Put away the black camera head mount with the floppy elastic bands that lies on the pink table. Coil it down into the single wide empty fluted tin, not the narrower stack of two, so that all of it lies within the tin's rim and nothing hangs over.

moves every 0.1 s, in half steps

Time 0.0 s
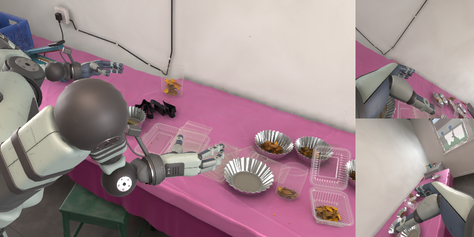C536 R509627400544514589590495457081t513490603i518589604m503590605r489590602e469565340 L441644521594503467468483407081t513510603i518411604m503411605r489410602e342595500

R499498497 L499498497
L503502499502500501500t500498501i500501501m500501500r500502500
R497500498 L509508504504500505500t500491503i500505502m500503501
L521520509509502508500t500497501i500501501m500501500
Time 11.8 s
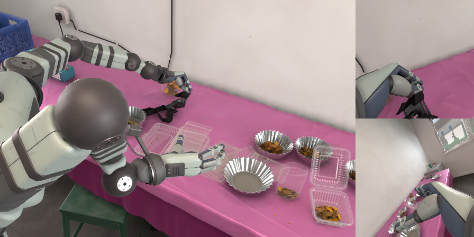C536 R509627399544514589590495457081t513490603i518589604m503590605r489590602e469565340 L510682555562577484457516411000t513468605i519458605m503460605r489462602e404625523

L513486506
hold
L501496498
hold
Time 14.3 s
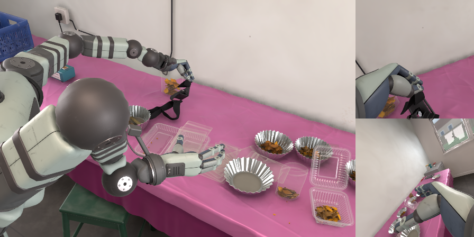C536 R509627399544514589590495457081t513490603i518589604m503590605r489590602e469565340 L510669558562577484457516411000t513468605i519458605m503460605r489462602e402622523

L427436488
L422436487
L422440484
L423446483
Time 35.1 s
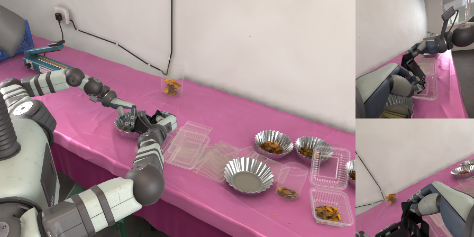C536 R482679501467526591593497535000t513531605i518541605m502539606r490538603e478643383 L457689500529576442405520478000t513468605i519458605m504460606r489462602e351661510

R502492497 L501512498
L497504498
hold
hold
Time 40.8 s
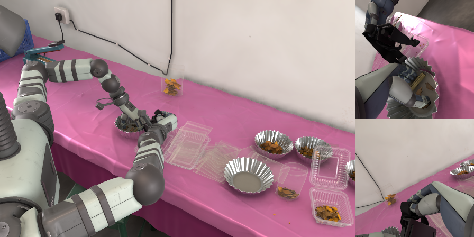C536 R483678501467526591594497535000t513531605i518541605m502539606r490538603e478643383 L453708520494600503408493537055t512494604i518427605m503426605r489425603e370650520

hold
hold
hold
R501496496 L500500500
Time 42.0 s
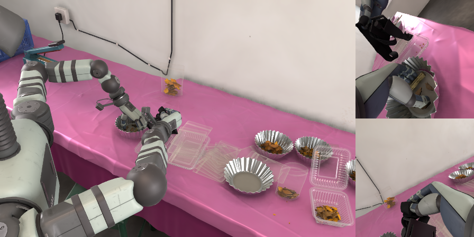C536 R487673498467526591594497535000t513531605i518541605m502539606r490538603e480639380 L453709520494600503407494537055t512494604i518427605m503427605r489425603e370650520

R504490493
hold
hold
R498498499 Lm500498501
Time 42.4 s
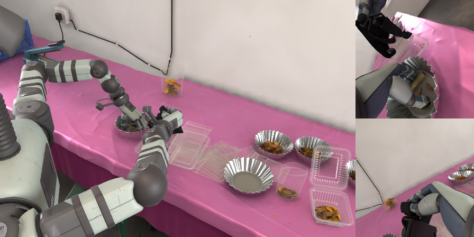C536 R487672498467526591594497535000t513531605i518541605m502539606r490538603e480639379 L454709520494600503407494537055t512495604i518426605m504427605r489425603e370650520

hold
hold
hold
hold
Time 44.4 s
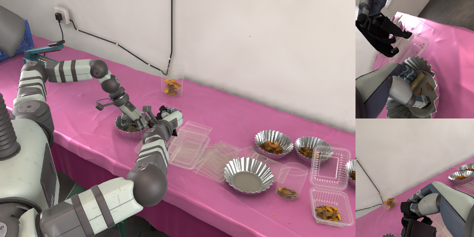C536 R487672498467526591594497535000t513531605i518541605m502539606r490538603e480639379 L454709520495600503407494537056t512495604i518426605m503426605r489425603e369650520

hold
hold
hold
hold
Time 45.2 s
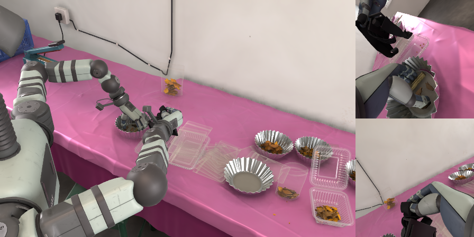C536 R487672498467526591594497535000t513531605i518541605m502539606r490538603e480639379 L454709520495600503407494537056t512495604i518426605m503426606r489425603e369650520

hold
hold
hold
hold
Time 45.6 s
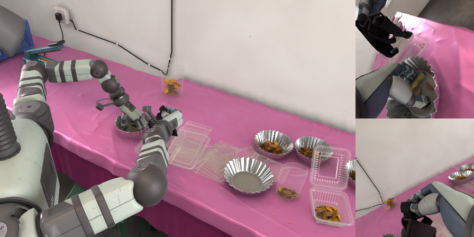C536 R487672498467526591594497535000t513531605i518541605m502539606r490538603e480639379 L454709520494600503407494537056t512495604i518426605m503426605r489425603e369650520

hold
hold
hold
hold
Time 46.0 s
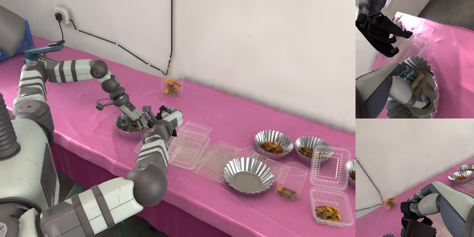C536 R487672498467526591594497535000t513531605i518541605m502539606r490538603e480639379 L454709520494600503407494537056t512495604i518426605m503426605r489425603e369650520

hold
hold
hold
hold
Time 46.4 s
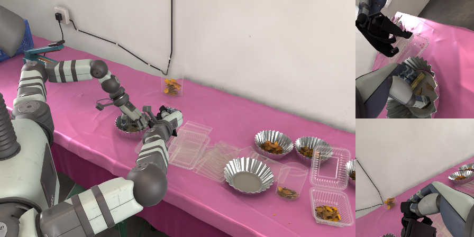C536 R487672498467526591594497535000t513531605i518541605m502539606r490538603e480639379 L454709520494600503407494537056t512495604i518426605m503426605r489425603e369650520

hold
hold
hold
hold
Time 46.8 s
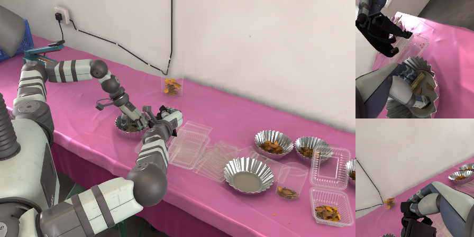C536 R487672498467526591594497535000t513531605i518541605m502539606r490538603e480639379 L454709520494600503407494537056t512495604i518426605m503426605r489425603e369650520

hold
hold
R502494497 L497502498500500500500
R507488493498502499500 L497500498
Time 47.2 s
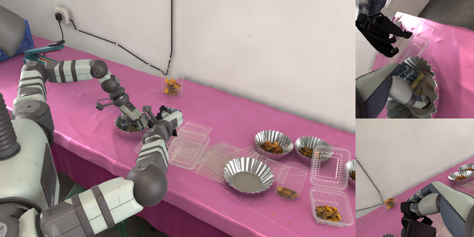C536 R488672498467526591594497535000t513531605i518541605m502539606r490538603e480638379 L454709520495600503407494537056t512495604i518426605m503426605r489425603e369650520

R515480488497506498500 L497498498499500497500
R520472484495508497500 L497498501498500496500t500501500i500499500m500499501
R527466482492510497500 L497496501498500496500t500505500i500496500m500495500r500496500
R532460478492512497500 L498494499498500496500t500508500i500492500m500491500r500493500
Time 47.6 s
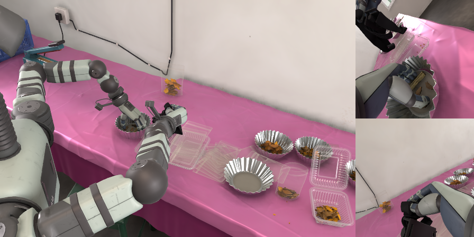C536 R492667495473530591595496530000t513531605i518541605m502539606r490538603e480633376 L453709520497600501407497537059t512496604i518425605m503424606r489425603e368650520

R536464474492512497500 L498494499498500496500t500511500i500491500m500489499r500490500
R540468472492512497500 L498496499498500496500t500511499i500492500m500490500r500491500
R545476468492514497500 Lr500492499
R548482467492514497500 Li500496499
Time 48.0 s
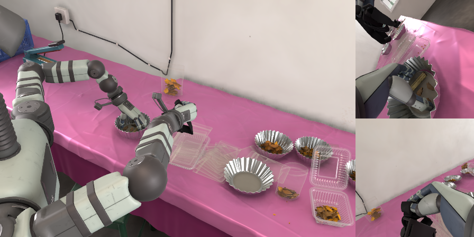C536 R502661490482536592598496521000t513531605i518541605m502539606r490538603e480627372 L453708520499600500407500537079t512506604i518415605m503413606r489413603e367650519

R550488464492516497500 Lt501505499i500496499m500497499
R551492462491516499500 Li500495498
R554494461491514499500 Lt501507498m500497499r500499500
R554494461491514499500 L498500499500498500500t501508497i500495498
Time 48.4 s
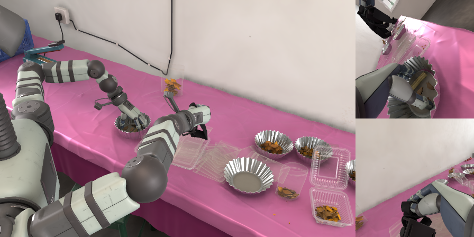C536 R514659482493542591599496510000t513531605i518541605m502539606r490538603e480624369 L453708521500600500407500537079t513505605i518415605m503412605r489411602e367650519

R553494460491516499500 L499500502500492500500t501509497i500494498
R553494460491516499500 L496498502502484501500t501510497r500499500
R554494461491516499500 L496498502502478501500t501510497i500493498
R554494461492516497500e501504496 L497500505500472500500t500511496
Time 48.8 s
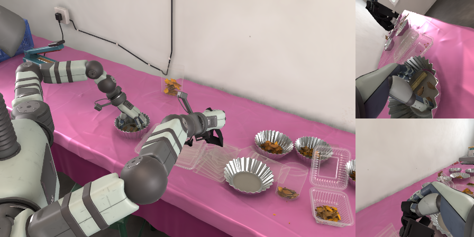C536 R526658474504548588600495499000t513531605i519541605m502539606r490538603e480622366 L453708521499600500404499527080t513506604i518414605m504412605r490412602e365650519

R554494461492514497500 L496500507500466500500i500493498m500497500
R554496461491514499500 L493500507502462501500t502511496i500493497
R554494461491516499500 L494500508502462501500t500511496i500493497r500498500
R551494462491516499500 L494502508500462500500t501511495i500493497e491496496
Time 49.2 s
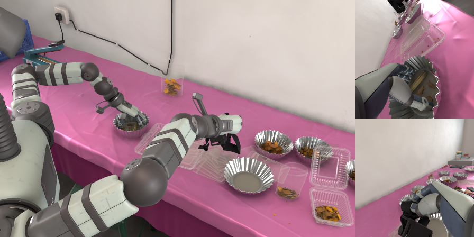C536 R539658466514553584599493488000t513531605i519541605m502539606r490538603e480622365 L452708523499600500400499501081t514506604i518413604m504411606r490412603e362651517

R551494462491514499500 L494502508500462500500t499512495e493492496
R554494461491514499500 L493500507500462500500t502513495m499498499r499498499
R554494461491516499500 L494500508502462501500
R550494464492516497500 L494500508501462503500t501514494i500494498
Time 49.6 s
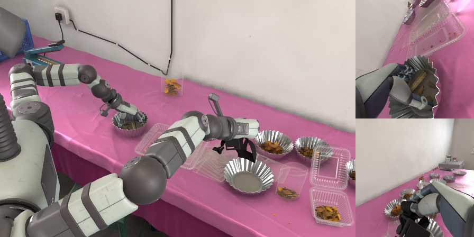C536 R551657458523558578597492478000t513531605i519541605m502540606r490538603e480622367 L451708525500600500404500473081t514506604i518413604m504412605r490412603e360650517

R543496468492512497500 L494500508499462502500t497514494r499497499
R535496473494510498500 L493502510500462500500t501515494i500496499
R525496480496508499500 L493502510502462501500t500515494i500497499
R515498488 L494502508501462503500t503515494i500497499r500496499
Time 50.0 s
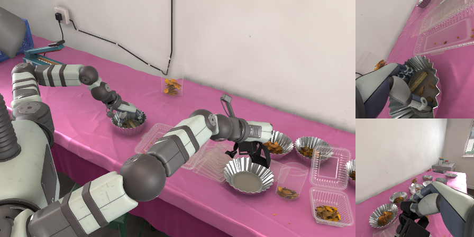C536 R560657452530561573595489471000t513532605i519542605m502540606r490538603e479623370 L450708528500600500415500447081t513507603i518413605m504412605r489412603e363650518

R507498493500502500500 L494502508500462500500t502515493i500498499
L493502510500464500500t502516494i500499500m499496499r500495498
L493502507501468503500t501516493i500501500
L494502506501474503500t500516493i500502500r499494498
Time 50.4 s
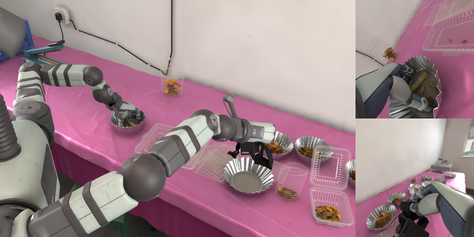C536 R561657452530562573595489470000t513532605i519542605m502540606r490538603e479623370 L450708530500600500432500426081t512508603i518415605m504414606r490413602e368650520

L495502504499482502500t502516493m498494498r499493498
L496502502499488502500i500499500
Li500496500m498492498r499492498
L497502498499498502500r499491498
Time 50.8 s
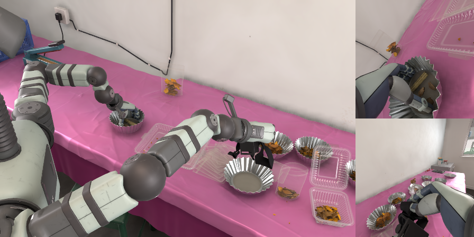C536 R561657452530562573595489470000t513532605i519542605m502540606r490538603e479623370 L449708531500600500440500420081t511508603i517415605m503414605r490413603e371650521

Lt503516493i500496499m498491498r499491497
Lr499491497
Li500496498m499491498
Li501495498r499491497
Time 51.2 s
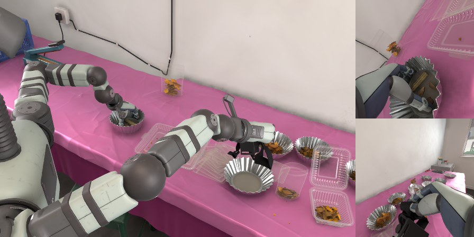C536 R561656452530561573595489470000t513532605i519542605m502540606r490538603e479623370 L449707531500600500440500420081t511508604i517415605m503413605r490412602e372650521

Lt503517492i501494498
Lt504518492m499491498
Lr499490497
Lt503519491i501494498m500491498
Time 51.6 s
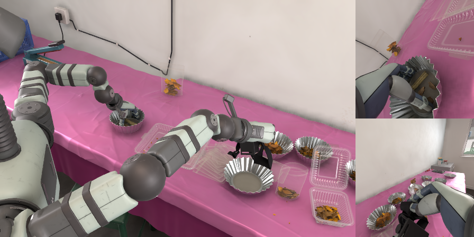C536 R561656452530561573595489470000t513532605i519542605m502540606r490538603e479623370 L449707531500600500440500420081t512507604i518413605m503412605r489411602e372650521

Li501494498
R498500499 Lt502520490
Lt502521490i501494497
hold
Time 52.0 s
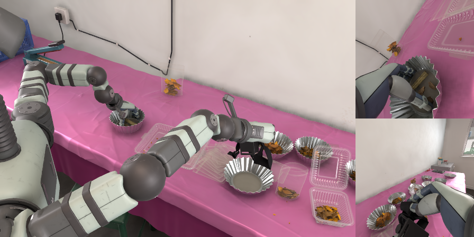C536 R561657452530561573595489470000t513532605i519542605m502540606r490538603e479624370 L449707531500600501440501420081t511507604i518413605m503411605r490411602e372650521

Lm500493498
Li500493497
Lt503520491
Ri496478488 Lt503519491i500492497
Lt503519492m500494498
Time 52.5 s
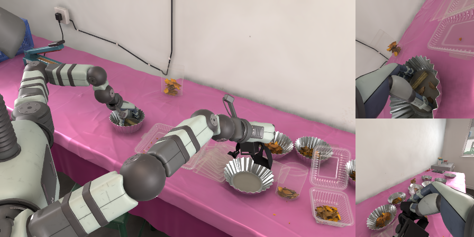C536 R561657452530561573595489470000t513532605i519542605m502540606r490538603e479624370 L449707531500600500441500420081t511507604i518413605m503411605r490411602e372650521

Lt503518492
hold
Lt503517493i501492497r499492497
hold
Lm499495499
Lt502509496i501497499m500498499r499496498
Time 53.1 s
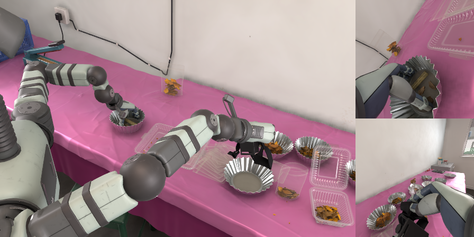C536 R561657452530561573595489470000t512532605i518542605m502540606r490538603e479624370 L449707531500600500440500420081t511506604i517412605m504410605r489410602e372650521

Lt502499499i501505500m500504500r500503500
Lt501496500i500506501m500509500r500508500
Lt501495500i500507500m500511500r500511500
Lt500493500i500506500m500506500r500506500
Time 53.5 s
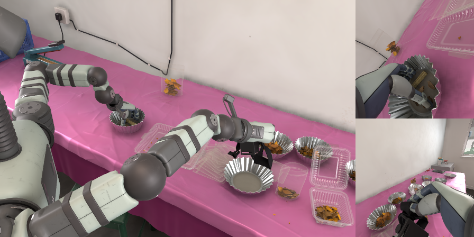C536 R561657452530562573595489470000t512532605i518542605m502540606r490538603e479624370 L449708531500600500440500420071t512503604i518419605m504420605r489419602e372650521

Lt500494500i500505500m500505500r500505500
Lt500496501i500506501m500503500r500503500
Lt500507498i500502500m500501500r500502500
Lt500504499m500501500r500501500
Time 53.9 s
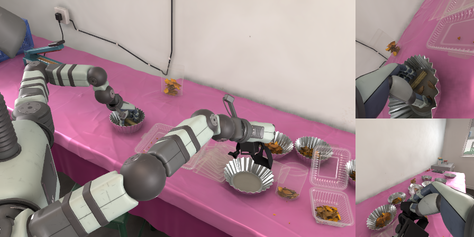C536 R561657452530562573595489470000t512532605i518542605m502540606r490538603e479623370 L449708531500600500440500420065t512501605i518424605m504422605r489422602e372650521

Lt500500499
Lt500496500
L499496497t501487501i500507500m500505500
L499494497500502500500t500498500i500499500m500501500
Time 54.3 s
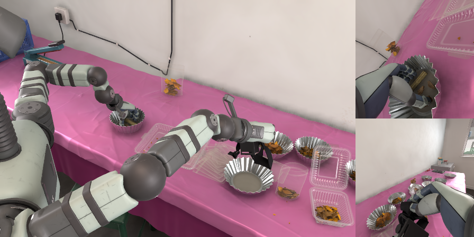C536 R561657452530562573595489470000t512532605i518542605m502540606r490538603e479623370 L449708531500600500440500420056t513494605i518427605m504425605r489422602e372650521

L499482497499506497500i500498500
L499470497502510494500i500496500m500498500
L499454497502514489500
L501442496499518487500
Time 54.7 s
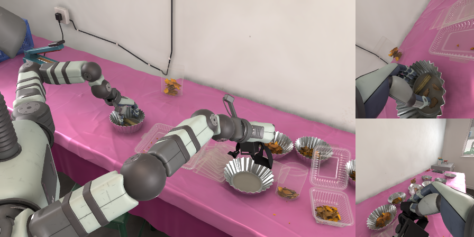C536 R561657452530562573595489470000t512532605i518542605m502540606r490538603e479623370 L450701530505600500433503426061t513497605i518423605m504424605r489422602e367650520

L504438493497518483500
L510442492493514478500
L513450492489506473500
L515456491485498471500
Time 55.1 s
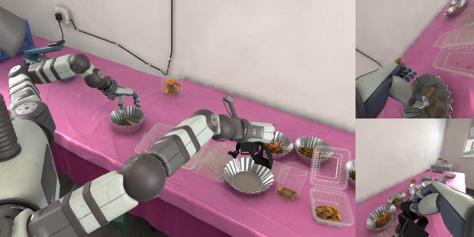C536 R561657452530562573595489470000t512532605i518542605m502540606r490538603e479624370 L452689529522597493429511430062t513498605i518423605m504424605r489422602e359652516

L517462489482494469500e472502484
L519464489480494468500e477506485
L519466486479494470500
L523466484481494471500
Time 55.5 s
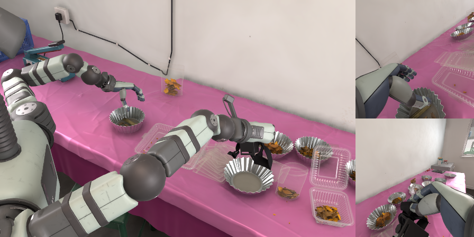C536 R561657452530562573595489470000t512532605i518542605m502540606r490538603e479624370 L457681526544588481435516425062t513498605i518423605m504424605r489422602e354654513

L530472477484494473500
L540476464485496476500
L553484449488498482500
L563490436491500489500
